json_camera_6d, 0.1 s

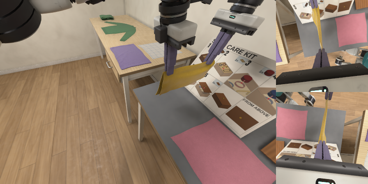R 297 -132 447, -16 73 67, -37 -67 64, 2. L 116 -79 396, 16 64 75, 36 67 -65, 2. Base. Head 0 46. Camera 474, 0 -69 -72
{"right": {"position": [0.297, -0.132, 0.447], "rotation": [-0.917, 0.141, -0.374, -0.366, -0.674, 0.642], "gripper": 0.002}, "left": {"position": [0.116, -0.079, 0.396], "rotation": [0.917, -0.379, 0.123, 0.364, 0.670, -0.647], "gripper": 0.002}, "base": [0.000, 0.000, 0.000], "head": [0.000, 0.804]}

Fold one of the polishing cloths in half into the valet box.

{"right": {"position": [0.325, -0.122, 0.398], "rotation": [-0.934, 0.106, -0.341, -0.318, -0.682, 0.658], "gripper": 0.003}, "left": {"position": [0.140, -0.075, 0.354], "rotation": [0.933, -0.346, 0.093, 0.319, 0.682, -0.658], "gripper": 0.003}, "base": [0.000, 0.000, 0.000], "head": [0.000, 0.804]}
